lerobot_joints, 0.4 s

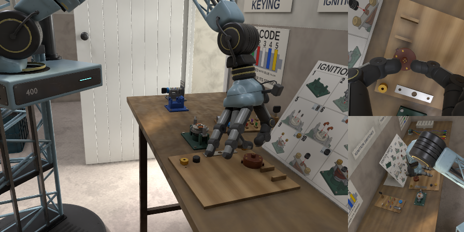R joints -49 47 -43 107 38 26 103, 755 146 61, 29 -15 -94, -44 -90 0, 14, tips 0 -20 158, 30 124 157, 0 18 160, -30 125 156. Torso joints 469. Camera 887 -555 376, -44 83 -33, 88 48 3
{"j1.pos": -48.5, "j2.pos": 46.5, "j3.pos": -42.6, "j4.pos": 106.9, "j5.pos": 38.3, "j6.pos": 25.7, "j7.pos": 102.8, "grip.pos": 9, "thumb_x.pos": 0.0, "thumb_y.pos": -19.9, "thumb_z.pos": 157.9, "index_x.pos": 30.3, "index_y.pos": 124.4, "index_z.pos": 157.1, "middle_x.pos": 0.0, "middle_y.pos": 17.6, "middle_z.pos": 160.2, "ring_x.pos": -30.3, "ring_y.pos": 125.0, "ring_z.pos": 156.5, "t1.pos": 468.8}

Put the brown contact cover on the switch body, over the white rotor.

{"j1.pos": -47.3, "j2.pos": 47.9, "j3.pos": -40.6, "j4.pos": 107.1, "j5.pos": 39.6, "j6.pos": 23.6, "j7.pos": 102.1, "grip.pos": 9, "thumb_x.pos": 0.0, "thumb_y.pos": -20.1, "thumb_z.pos": 158.0, "index_x.pos": 30.3, "index_y.pos": 124.4, "index_z.pos": 157.0, "middle_x.pos": 0.0, "middle_y.pos": 18.2, "middle_z.pos": 160.1, "ring_x.pos": -30.3, "ring_y.pos": 125.0, "ring_z.pos": 156.5, "t1.pos": 468.8}
